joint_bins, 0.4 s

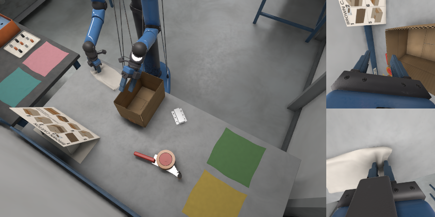R joints -22 -10 94 -3 -80 34, 367 -113 15, 9 -2 -100, -20 -98 0, 20. L joints 22 -9 129 17 -74 56, 504 318 294, 76 0 -65, -62 26 -74, 58. Torso joints 827. Base. Camera 864 824 1239, -34 -26 -90, -52 85 -5

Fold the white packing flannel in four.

128 128 128 129 129 127 38 128 128 128 128 128 128 159 128 128 128 128
